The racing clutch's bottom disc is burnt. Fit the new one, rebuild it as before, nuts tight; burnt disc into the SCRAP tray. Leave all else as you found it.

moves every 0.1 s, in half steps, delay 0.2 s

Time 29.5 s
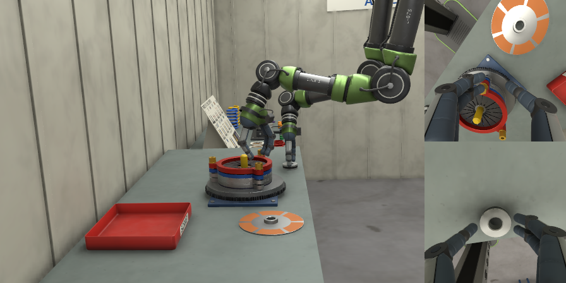C512 R569619723500600500522500598065t500459645i512541647m488541647e644537698 L529585618507600504413508452035t500526645i512475647m488475647e620536591

R502488498 L521498635502506502500
L521500637502508500500
L521500635
L521500637500506500500
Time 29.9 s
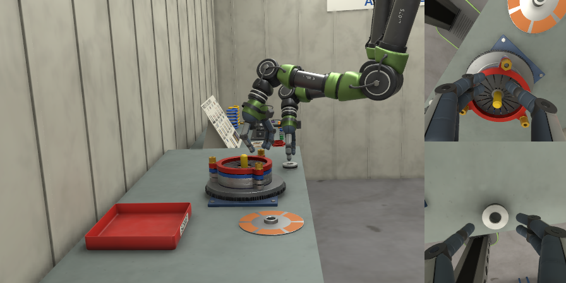C512 R569614723500600500522500598072t500455646i512544647m488544647e645537697 L532585640507600503411507455035t500526645i512475647m488475647e616534598

L522504633500506500500
L522512625500506500500
L518530597502508502500
L511546565
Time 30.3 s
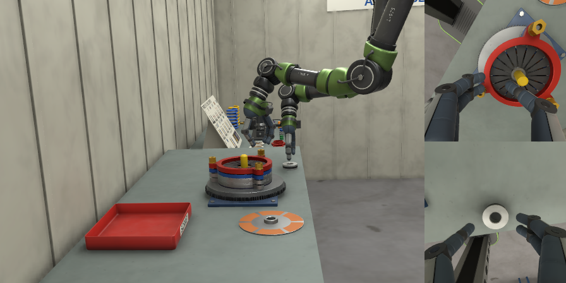C512 R569614723500600500522500598072t500455646i512544647m488544647e646537697 L535586662507600502409507458035t500526645i512475647m488475647e610531609

L507550534502506502500
L503542512
L502534502
L502526498500502500500
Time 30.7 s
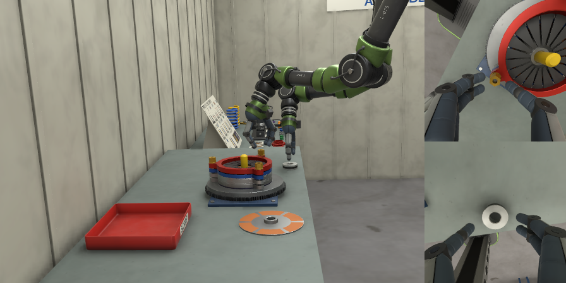C512 R569614723500600500522500598072t500455646i512544647m488544647e646537697 L537592675506600502408507462035t500526645i512475647m488475647e608527617

L502518498
hold
L502502498
hold
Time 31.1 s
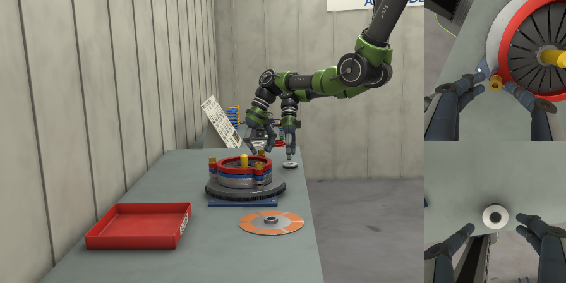C512 R569614723500600500522500598072t500455646i512544647m488544647e646537697 L537597676506600502407507463035t500526645i512475647m488475647e607527617

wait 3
L502498496
hold
R502498496
L502498496
hold
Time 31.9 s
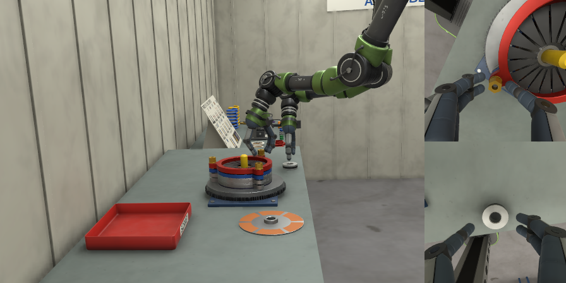C512 R569614723500600500522500598072t500455646i512544647m488544647e646537697 L537597675506600502407507463035t500526645i512475647m488475647e607527617

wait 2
Lt500496500i500504500m500504500
Lt500495500i500505500m500505500
Lt500495500i500505500m500505500
Lt500495500i500505500m500505500
